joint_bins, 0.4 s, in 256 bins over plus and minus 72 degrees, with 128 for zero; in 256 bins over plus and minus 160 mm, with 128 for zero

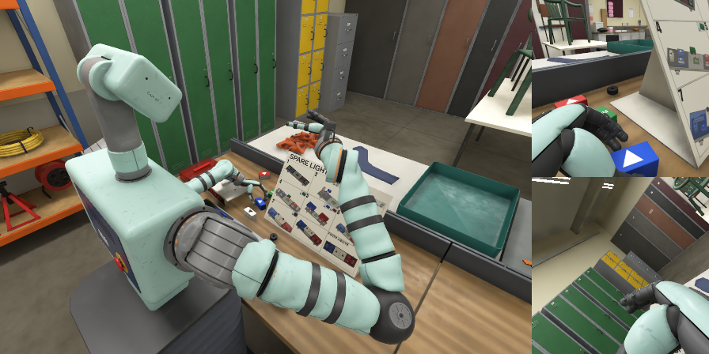R joints 37 62 -10 130 -110 34 -83, 412 -110 517, -5 99 12, 100 6 -4, 81, tips 13 -10 103, 18 89 104, 3 90 105. L joints 23 14 1 73 84 -79 13, 506 150 32, -20 -65 -73, -96 29 0, 39, tips 13 -13 105, 18 -66 106, 3 -63 106. Torso joints 355. Base. Camera -141 -511 806, 59 57 -57, 69 -73 -1

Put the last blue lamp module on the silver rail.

128 128 128 128 128 128 128 255 128 128 128 128 128 128 128 128 128 128 127 128 127 127 129 126 74 128 125 128 128 135 128 128 134 128 128 128 128 128
